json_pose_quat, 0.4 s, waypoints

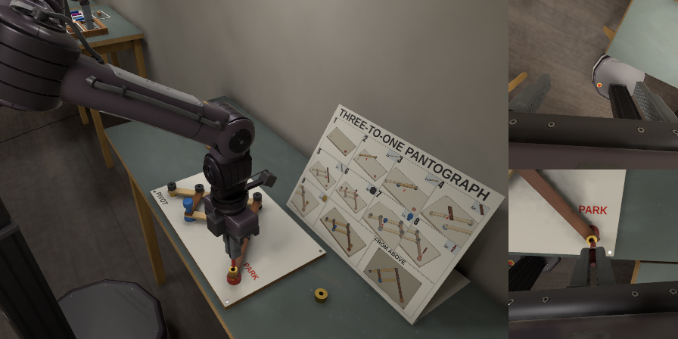R 160 -572 110, 0 0 -100, -21 -98 0, 7. L 429 291 355, 0 0 -100, 0 -100 0, 110. Base. Camera -227 -935 704, 63 50 -60, 61 -79 -1
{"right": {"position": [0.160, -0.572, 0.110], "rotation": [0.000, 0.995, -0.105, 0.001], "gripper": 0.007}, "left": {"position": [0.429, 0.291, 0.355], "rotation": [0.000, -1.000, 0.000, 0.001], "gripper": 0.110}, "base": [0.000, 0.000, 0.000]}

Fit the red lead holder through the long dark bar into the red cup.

{"right": {"position": [0.161, -0.569, 0.106], "gripper": 0.000}}
